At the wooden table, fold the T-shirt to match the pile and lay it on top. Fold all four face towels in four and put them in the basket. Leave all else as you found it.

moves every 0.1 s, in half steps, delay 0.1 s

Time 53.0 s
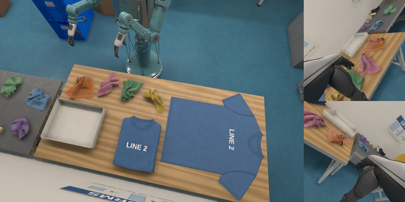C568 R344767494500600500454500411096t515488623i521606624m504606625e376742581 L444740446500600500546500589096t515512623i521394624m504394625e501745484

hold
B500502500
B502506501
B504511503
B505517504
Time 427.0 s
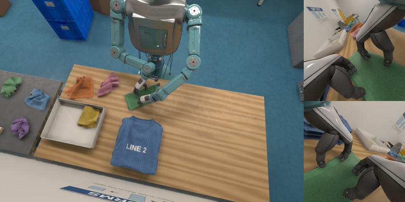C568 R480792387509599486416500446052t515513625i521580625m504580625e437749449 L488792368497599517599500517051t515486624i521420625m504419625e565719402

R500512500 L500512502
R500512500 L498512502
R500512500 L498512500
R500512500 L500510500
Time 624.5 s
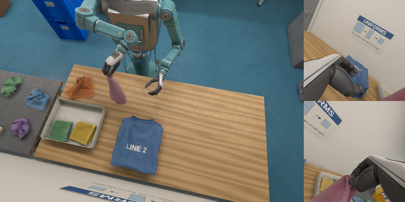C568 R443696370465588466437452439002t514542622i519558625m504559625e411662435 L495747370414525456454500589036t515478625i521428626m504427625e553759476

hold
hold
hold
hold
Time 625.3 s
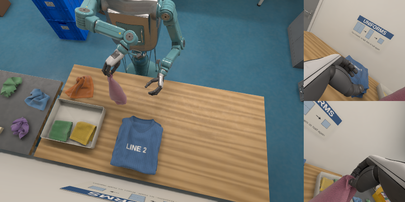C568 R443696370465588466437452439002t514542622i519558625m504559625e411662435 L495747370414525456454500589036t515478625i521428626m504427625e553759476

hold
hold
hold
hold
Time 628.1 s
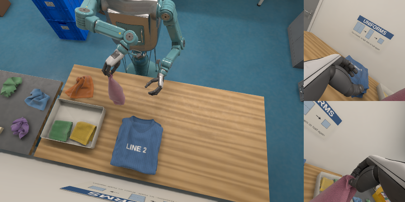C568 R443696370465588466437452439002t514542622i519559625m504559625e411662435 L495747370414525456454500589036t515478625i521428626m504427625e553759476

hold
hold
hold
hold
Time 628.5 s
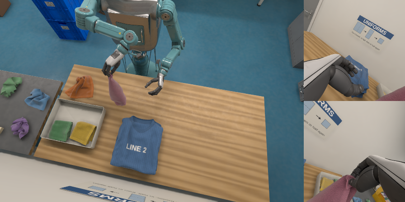C568 R443696370465588466437452439002t514542622i519558625m504559625e411662435 L495747370414525456454500589036t515478625i521428626m504427625e553759476

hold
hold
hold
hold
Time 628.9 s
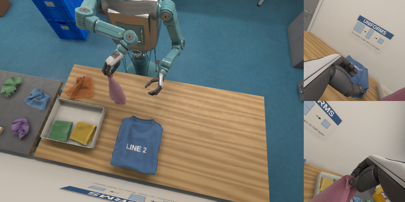C568 R443696370465588466437452439002t514542622i519559625m504559625e411662435 L495747370414525456454500589036t515478625i521428626m504427625e553759476

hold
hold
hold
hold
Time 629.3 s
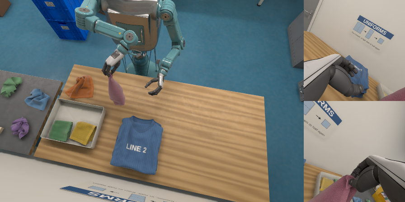C568 R443696370465588466437452439002t514542622i519559625m504559625e411662435 L495747370414525456454500589036t515478625i521428626m504427625e553759476

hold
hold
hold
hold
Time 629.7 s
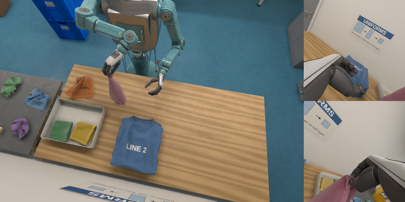C568 R443696370465588466437452439002t514542622i519558625m504559625e411662435 L495747370414525456454500589036t515478625i521428626m504427625e553759476

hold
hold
R499498494 L496498503496500493500
R496494489 L493498507493500485500
R493492483 L488496511491500477500
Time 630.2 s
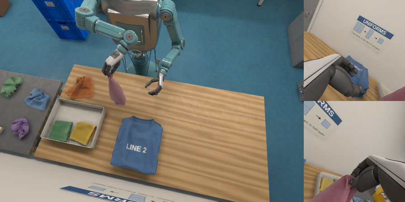C568 R443696369465588466437452439002t514542622i519559625m504559625e411662435 L495747370414526456454502589036t515478625i521428626m504427625e552759476

R492490481498502500500 L482494514488500472500
R492490479 L478494514486500468500
R494490479498502502500 L479494516486500468500
R492490479e505514495 L478494514488500468500
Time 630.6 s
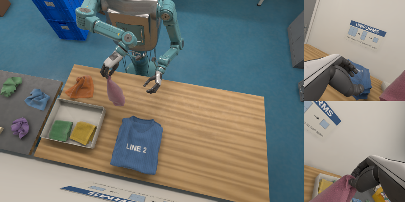C568 R442694365465587466437451440002t514542622i519559625m504559625e412662435 L491746373421538453456518588036t515478625i521428626m504427625e550760477

R492492479 L478494514488500468500
R492492479498502500500 L474492515486500468500
R494492481496502503500 L474492515486500468500
R495492485 L474492515486500468500
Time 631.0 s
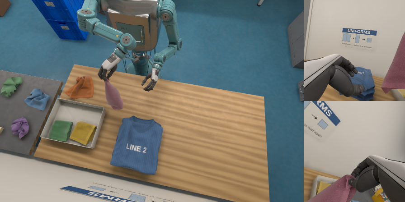C568 R440692361464587466437450441002t514542622i519559625m504559625e413664434 L487745376432551448463536585036t515478625i521428626m504427625e546762478

R495494485 L472494514488500468500
R495494487498502500500 L470494514488500468500e482504491
R496494489 L470494514488500468500e484502491
R498496490498500502500e504512497 L470494514486500468500e480502494
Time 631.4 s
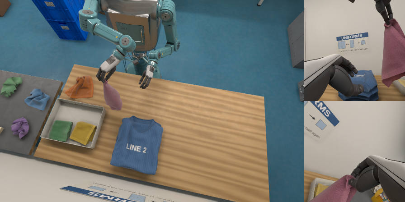C568 R439691358462586465437449442002t514542622i519559625m504560625e415665434 L482744379445561442473552581036t515478625i521428626m504427625e542763477

R496496493498500502500e503516495 L470492512486500468500e478504492
R497498495498502502500 L468494512488500468500e478504490
L468494512488502468500
R502500500498500500500 L468494512488506468500
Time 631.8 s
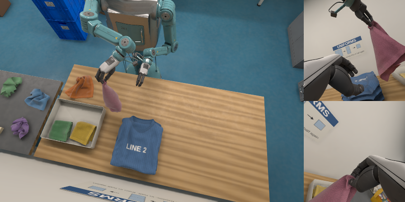C568 R438690356461585465437448443002t514542622i519559625m504560625e416667434 L476743381461566436487565575036t515478625i521428626m504427625e538763475

R502500500498500500500 L465494511490512469500
L463492511490514469500
R500500500 L463492511490514469500
L462490512490514469500
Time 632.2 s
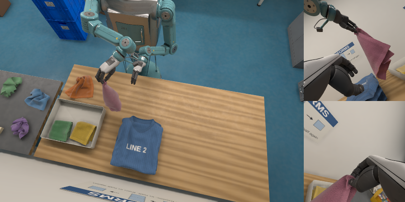C568 R438690356460585464437447443002t514542622i519559625m504560625e417667434 L469741384472568432508572569036t515478625i521428626m504427625e536763470

L460490512492516471500
L458490512492516471500
L458490512490514469500
L456490513490514469500e485488456
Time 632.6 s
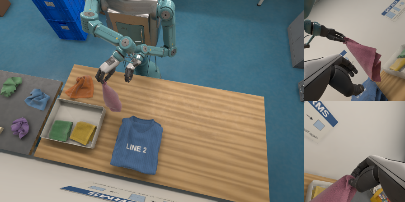C568 R438690356460585464437447443002t514542622i519559625m504560625e416667434 L461739386480569430531572562036t515478625i521428626m504427625e534762463

L456490513492516469500
L458490512492516469500
L458490512490514471500
L459490510490514471500
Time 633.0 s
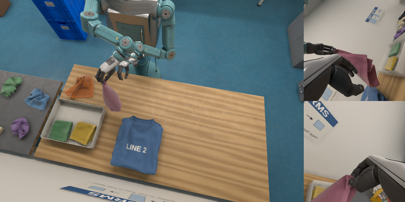C568 R438690356460585464437447443002t514542622i519559625m504560625e416667434 L452737389488567427554566552036t515478625i521428626m504427625e531759454

L459492510492514469500
L461492510490512469500
L461492510490508469500
L461494508490502469500
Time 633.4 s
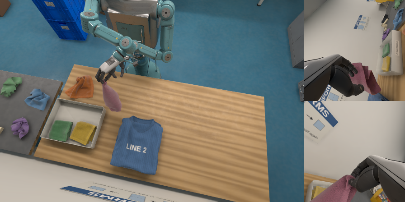C568 R438690356460585464437447443002t514542622i519559625m504560625e416667434 L444735391496564423572556542036t515478625i521428626m504427625e524756447

L460496506488496468500
L460496504488494468500
L460496502488494470500e444476476
L462496501488494470500e451466467
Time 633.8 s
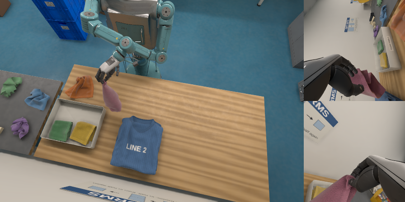C568 R438690356460585464437447443002t514542622i519559625m504560625e416667434 L436734392511556418583541539036t515478625i521428626m504427625e513752442

L461496500488494468500e454458462
L461496500488494468500e454454464
L463498499488494468500e455452466
L465498497488494468500e455450470
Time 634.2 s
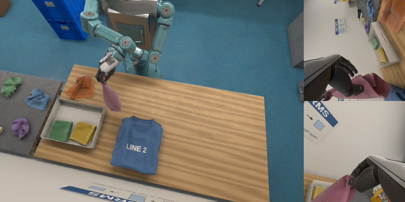C568 R438690356460585464437447443002t514542622i519559625m504560625e416667434 L428733391527543414588524540036t515478625i521428626m504427625e503744435

L464498495488494470500e454450474
L466498494488496472500e457452480
L473498495491496475500e464456485
L481498496495496483500e471464489
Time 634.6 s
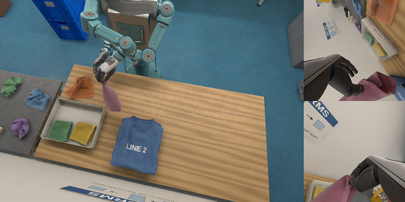C568 R438690356460585464437447443002t514542622i519559625m504560625e416667434 L421732390539527412590507542036t515478625i521428626m504427625e493734429

L487500498496498489500e480476494
L492500500497500495500e491488498
L498500498500500498500
hold
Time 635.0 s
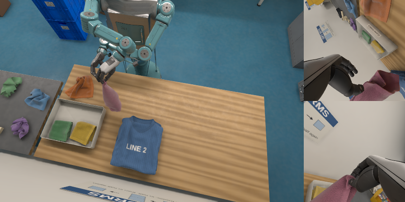C568 R438690356460585464437447443002t514542622i519559625m504560625e416667434 L418731390543519412590500544036t515478625i521428626m504427625e488728428

hold
L502504491498500498500
L503506483493498497500t500499500i500501500m500501500
L505508475491496496500
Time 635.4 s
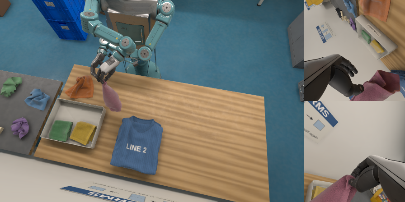C568 R438690356461585464437447443002t514542622i519559625m504560625e416667434 L418732389544518412590500544036t515478625i521428626m504427625e489728428

L508512468489496494500i500502500
L509512466488496492500t500499500m500501500
L510510467488496492500m500501500
L511506471489496494500
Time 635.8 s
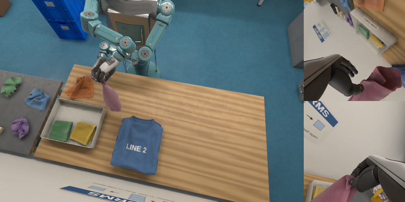C568 R438690356461585464437447443002t514542622i519559625m504560625e416667434 L420734382547509412588499547033t515477625i521430626m504429625e490728427

L511504473491498496500
L511504473493498497500
L513502475493498497500
L514502477493500497500
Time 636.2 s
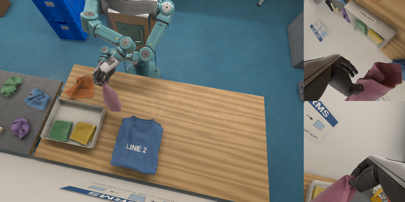C568 R438690356461585464437447443002t514542622i519559625m504560625e416667434 L423734376549502413587500549032t515477625i521430626m504429625e491727426

L512502479495500497500
L513502481495498497500
L511502484495498497500
L508502488
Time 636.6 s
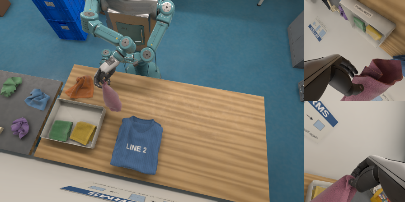C568 R438690356461585464437447443002t514542622i519559625m504560625e416667434 L425734372550497414587500550032t515477625i521430626m504429625e493727425

L507500493498500498500
hold
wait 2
Lt500497500i500503500m500501500
Lt501489498i500508498m500504499
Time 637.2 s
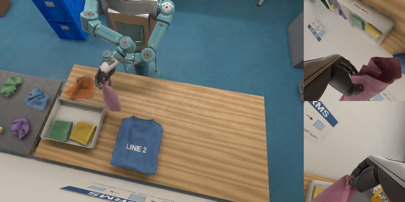C568 R438690356461585464437447443002t514542622i519559625m504560625e416667434 L427734370550495414586500550032t515477625i521430626m504429625e494727424

Lt500497499i500503499m500501499
Lt500490497i500507498m500504499
Lt499502501i500499501m500501501
Lt500498500i500501500m500500501
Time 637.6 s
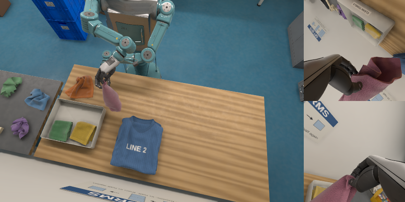C568 R438690356461585464437447443002t514542622i519559625m504560625e416667434 L427734371550495414586500550019t516469623i521437624m504432624e494727424

Lt501487497i500508498m500504499
Lt500500501i501500500m500501500
Lt501493498i500505499m500504499
Lt499506502i500496502m500500501
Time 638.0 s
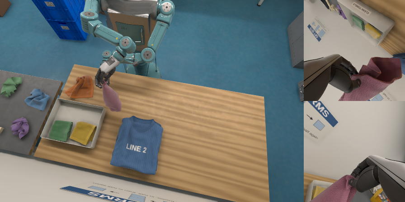C568 R438690356461585464437447443002t514542622i519559625m504560625e416667434 L427734371550495414586500550012t516464623i521439624m504435625e494727424

Lt500499500i500500501m500501500
Lt501490497i500506498m500504499
Lt502477491i499515494m500508497
Lt501484494i499511496m500506498
